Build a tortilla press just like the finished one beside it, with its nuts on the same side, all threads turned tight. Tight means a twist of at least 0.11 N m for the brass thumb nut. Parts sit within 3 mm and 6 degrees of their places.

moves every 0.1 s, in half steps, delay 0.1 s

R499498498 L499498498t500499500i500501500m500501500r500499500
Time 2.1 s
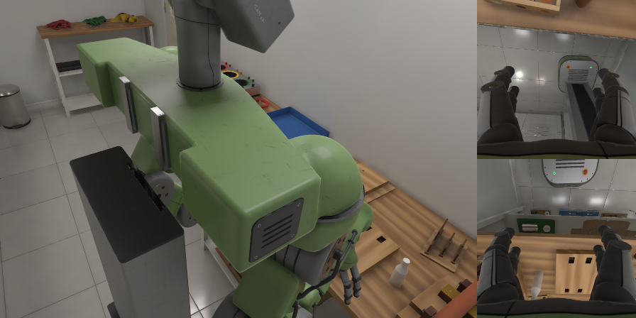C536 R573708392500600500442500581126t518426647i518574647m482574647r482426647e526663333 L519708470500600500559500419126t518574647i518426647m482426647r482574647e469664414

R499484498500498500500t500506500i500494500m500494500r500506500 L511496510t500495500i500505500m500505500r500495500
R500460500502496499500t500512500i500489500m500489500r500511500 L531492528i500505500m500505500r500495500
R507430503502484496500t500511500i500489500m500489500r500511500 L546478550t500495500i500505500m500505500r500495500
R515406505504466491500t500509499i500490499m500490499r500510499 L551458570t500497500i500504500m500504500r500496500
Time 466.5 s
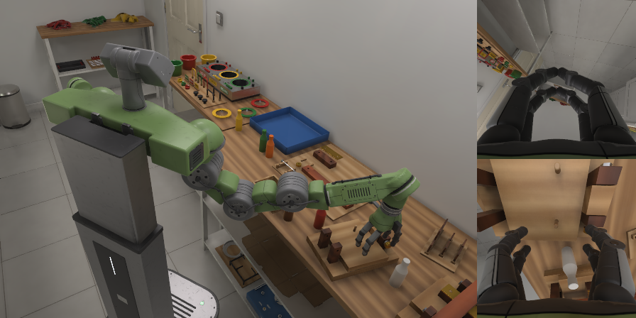C536 R620716431500600500594500535117t518435649i518568649m482569649r482431649e547675443 L345696603497571570415535461000t518508646i518495646m482493646r482506646e374713522

hold
Rt500496499
hold
R499490510t500511500i500494500m500493500r500507500
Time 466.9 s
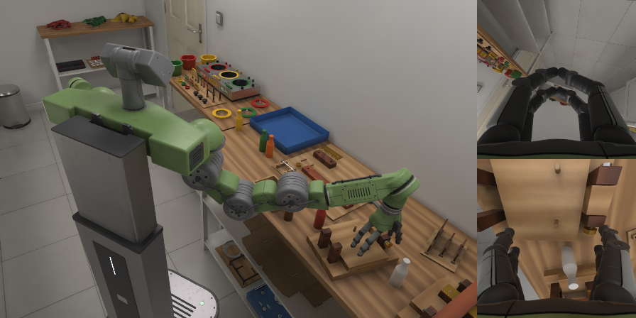C536 R620716431500600500594500535126t518425646i518575647m482575647r482425647e547675443 L345696603497571570415535461000t518508646i518495646m482493646r482506646e374713522

R500476528t500513500i500488500m500488500r500512500
R504470561500502500500t500511500i500489500m500489500r500511500e504484530
R507474598500504500500t500508500i500490499m500491499r500510499e508488549
R511484624500504500500t500506500i500490499m500490499r500510499e509488562
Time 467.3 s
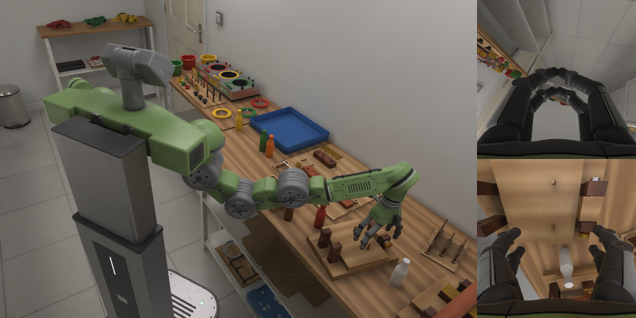C536 R621712440500600500594500534109t518438647i518563647m482563647r482437647e548672449 L345696603497571571415535461000t518508646i518495646m482493646r482506646e374713522

R513492634500504500500t500505500i500489500m500490500r500511500e509490567
R513502634500504500500t500505500i500488500m500489500r500512500
R513508634499506498500t500506500i500488500m500488500r500512500e515500568
R512516633t500507500i500489500m500489500r500512500e518506569
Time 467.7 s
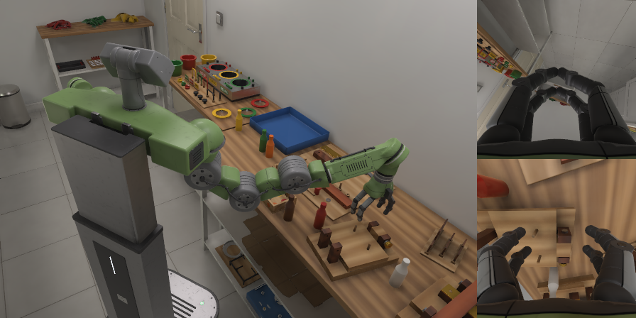C536 R624712469499600499595501531088t518445647i518550647m482550647r482451647e551670464 L345696604497571570415535461000t518508646i518495646m482493646r482506646e374713522

R512524630502504499500t500508500i500488500m500489500r500512500e518506569 Le498500501
R511532619502504499500t500508500i500490500m500489500r500505500
R509540602502504499500t500508500i500495500m500495500r500505500
R506542573t500509500i500496500m500495500r500504500
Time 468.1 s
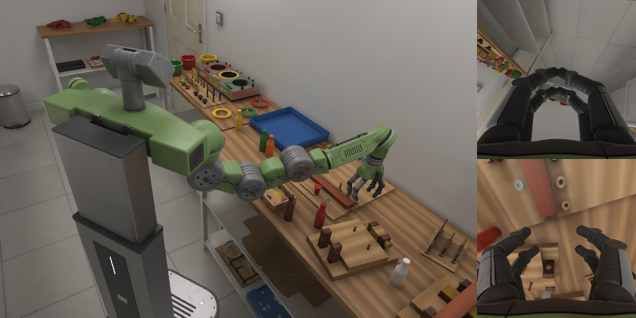C536 R626718496499600499596501528066t518455647i518537647m482537647r482462647e554670477 L345696604497571570415535461000t518508646i518495646m482493646r482506646e374713522

R503538540t500510500
R502528515t500511498i500480496m500480496r500519496
Rt500501500i500499500m500499500r500501500
R499500498t501500500
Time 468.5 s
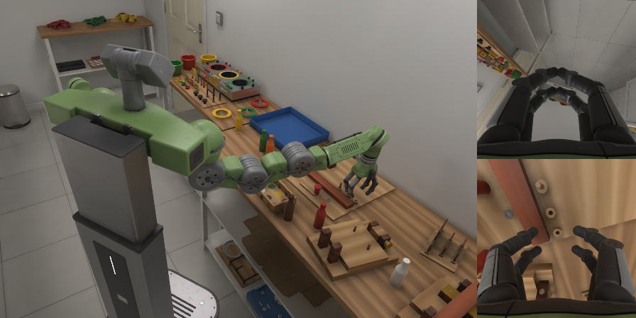C536 R628726504500600499596501527043t518467646i518526645m482527646r482473645e555672480 L345696604497571570415535461000t518508646i518495646m482493646r482506646e374713522

Rt500499500
Rt500501500
hold
hold
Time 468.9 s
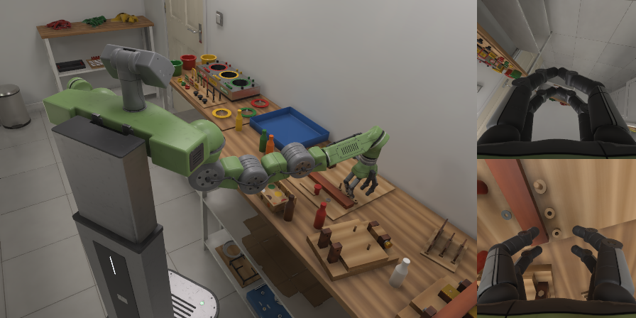C536 R628726504500600500596500527051t518466646i518533647m482534647r482466647e555672480 L345696604497571570415535461000t518508646i518495646m482493646r482506646e374713522

B502501505
B508503518
B517506536
B524508552
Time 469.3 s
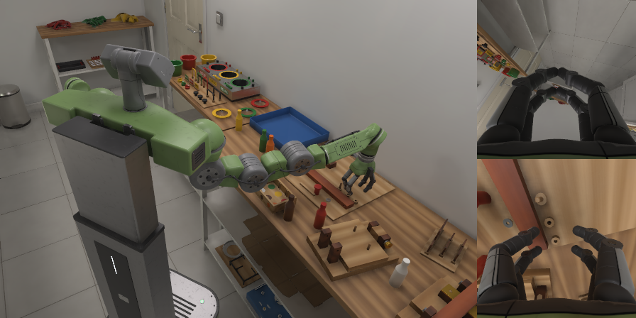C536 R626725517500600500595500532051t518466646i518533647m482534647r482466647e554672491 L338695601493571571417535457000t518508646i518495646m482493646r482506646e371713523

B528510560
B528511560
B525510553
B518506539
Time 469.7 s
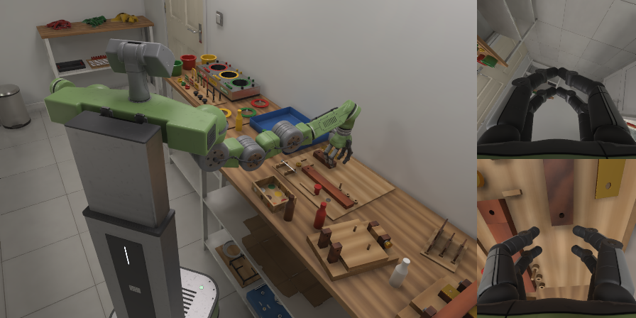C536 R614726565500600499588501548051t518466646i518533647m482534647r482466647e548672525 L316697599482571568425535443000t518508646i518495646m482493646r482506646e362713525

B509503520
hold
hold
hold
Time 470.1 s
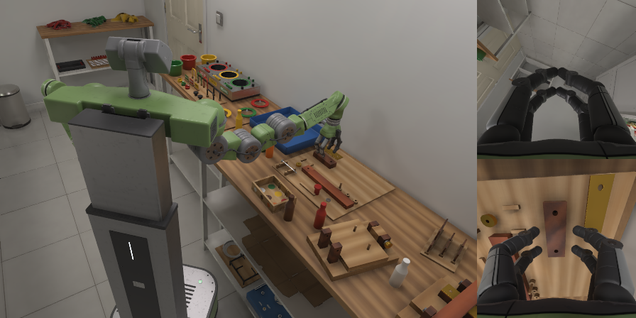C536 R611725572500600500586500551051t518466646i518533647m482534647r482466647e546672531 L311696596479571568427535441000t518508646i518495646m482493646r482506646e361713525

hold
hold
hold
hold
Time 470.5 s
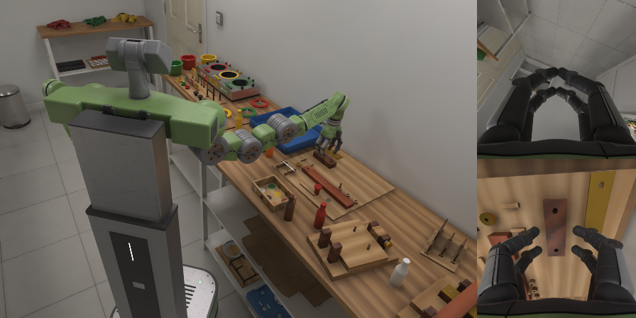C536 R610726573500600499586500551051t518466646i518533647m482534647r482466647e546672531 L312696597479571567427535441000t518508646i518495646m482493646r482506646e361713525

hold
hold
R497498499
R496496500
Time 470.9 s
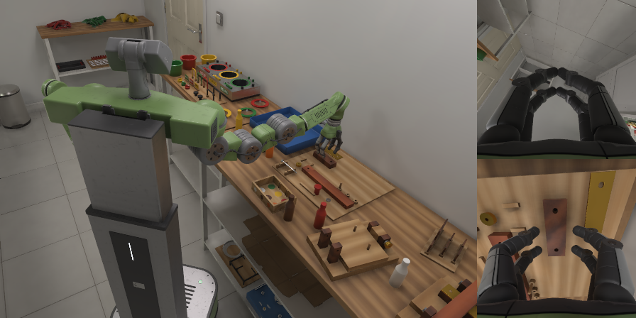C536 R611726573500600500586500551051t518466646i518533647m482534647r482466647e546672531 L312696596479571567427535441000t518508646i518495646m482493646r482506646e361713525

R496496500
hold
hold
hold
hold
